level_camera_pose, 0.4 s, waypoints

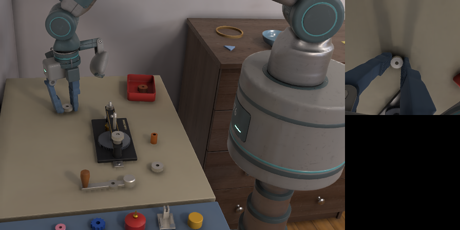R -220 639 1043, 6 100 4, 85 -7 52, 27. Base. Camera 652, 5 52 85, 100 -10 0
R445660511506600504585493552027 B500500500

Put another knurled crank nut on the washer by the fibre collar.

R445659511506600504585493552019
